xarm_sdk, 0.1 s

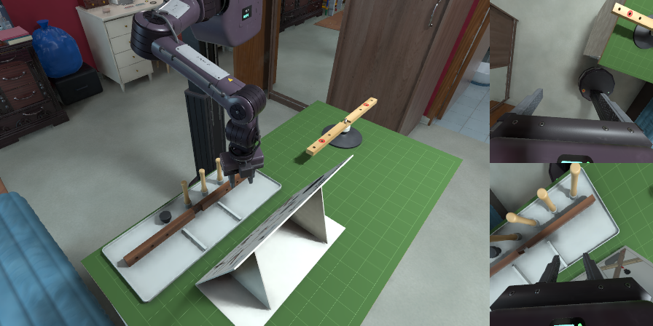R 386 -512 119, -11 14 -98, 69 73 3, 44. L 338 403 361, 0 0 -100, 0 -100 0, 110. Base. Camera 711 -1063 761, -37 65 -67, 87 49 0
right.set_servo_cartesian([386.2, -512.1, 119.3, 178.5, -10.0, 136.8])
right.set_gripper_position(343)
left.set_servo_cartesian([337.9, 403.5, 361.0, 179.9, 0.2, -0.1])
left.set_gripper_position(850)
base.move(0.0, 0.0, 0.0)

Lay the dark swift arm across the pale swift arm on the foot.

right.set_servo_cartesian([368.6, -538.1, 117.4, 178.4, -10.8, 127.8])
left.set_servo_cartesian([337.8, 403.6, 361.0, 179.9, 0.1, -0.1])
base.move(-0.1, 0.0, 0.0)
